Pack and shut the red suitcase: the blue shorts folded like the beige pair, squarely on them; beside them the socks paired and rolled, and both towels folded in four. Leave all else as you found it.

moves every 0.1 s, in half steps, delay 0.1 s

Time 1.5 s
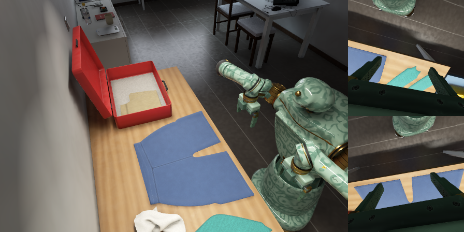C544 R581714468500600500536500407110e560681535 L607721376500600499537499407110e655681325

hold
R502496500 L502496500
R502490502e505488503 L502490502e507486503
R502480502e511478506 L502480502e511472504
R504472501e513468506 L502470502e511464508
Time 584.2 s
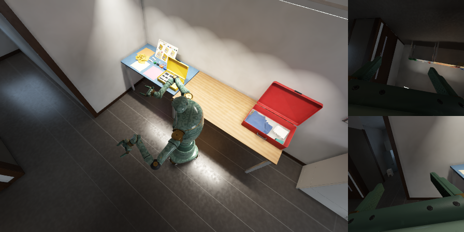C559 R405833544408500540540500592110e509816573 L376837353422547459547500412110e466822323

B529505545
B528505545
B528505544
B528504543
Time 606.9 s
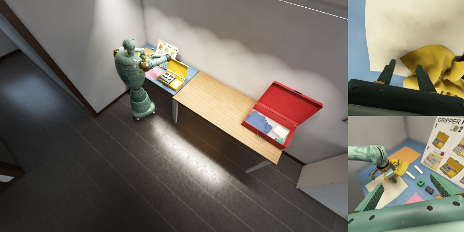C559 R417859749472550582595500532110e484808660 L373922783497600502428497569048e306849767

hold
hold
L500504500
L499510502
L499514502
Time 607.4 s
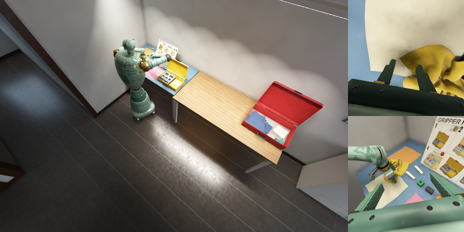C559 R417859749472550582595500532110e484808660 L373922783497600502428497569048e306850767

L499512502
L499512502
L499512502
L497512501
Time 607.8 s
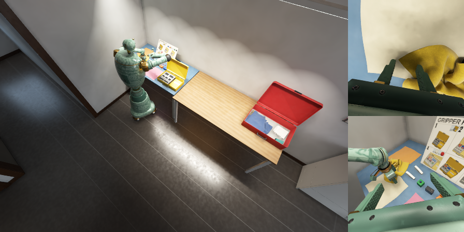C559 R417859749472550582595500532110e484808660 L373925784497600502428497569048e307851766

L497512501
hold
hold
L500498500
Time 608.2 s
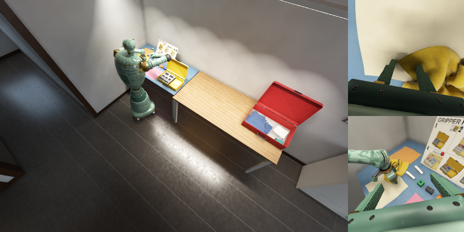C559 R417859749472550582595500532110e484808660 L373928784497600502428497569048e307852765

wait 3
L500502500
L500506500
L501508498
L499508497
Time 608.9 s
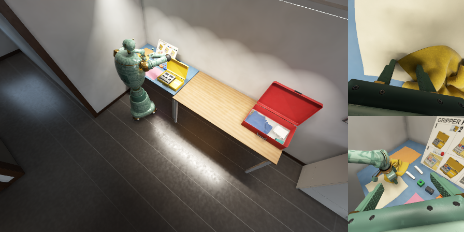C559 R417859749472550582595500532110e484808660 L373928784497600502428497569048e308853765

L498508499
L500508500
hold
hold
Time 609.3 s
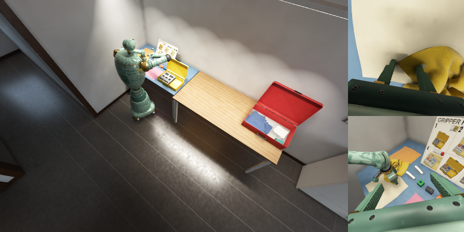C559 R417859749472550582595500532110e484808660 L373930784497600502428497569048e308853765

hold
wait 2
L498502499501500498496
hold
L497502501498500499495
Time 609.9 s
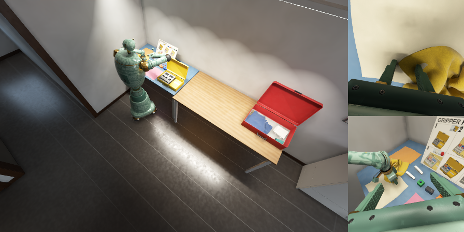C559 R417859749472550582595500532110e484808660 L373930784498600503428496569044e308853765

L497502503
L495502502500500500495
L495502502
L495504502500500500496
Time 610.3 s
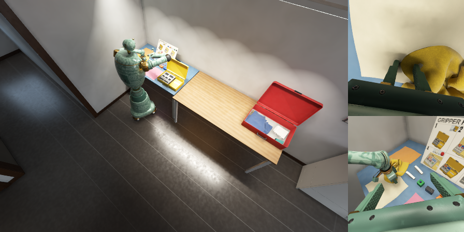C559 R417859749472550582595500532110e484808660 L372930785498600503428496569034e307853765

L494502504
L494502504500500500495
L494502504
L494502504500500500495
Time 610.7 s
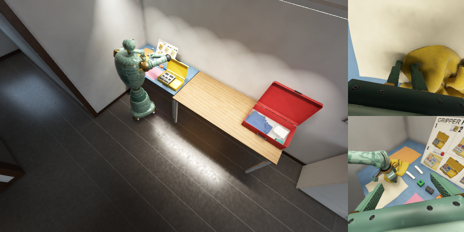C559 R417859749472550582595500532110e484808660 L372930786498600503428496569024e307853765

L494502504
L495504502500500500495
L495504502
L494502504499500502496
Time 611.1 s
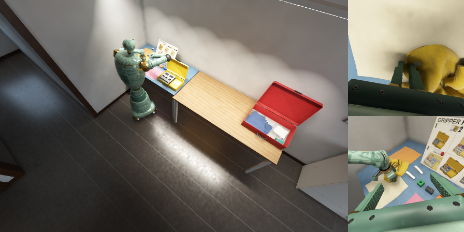C559 R417859749472550582595500532110e484808660 L371930786498600503428496569014e306853765

L494502504
L495504502500500500497
L494504504
L494502504500500500495
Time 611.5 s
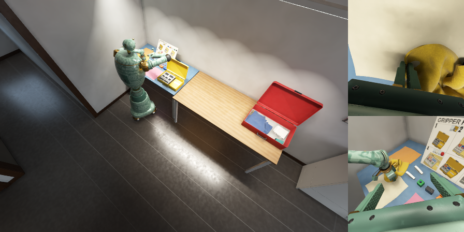C559 R417859749472550582595500532110e484808660 L370930787498600503428496569006e306853765

L494502504
L494504504
hold
hold
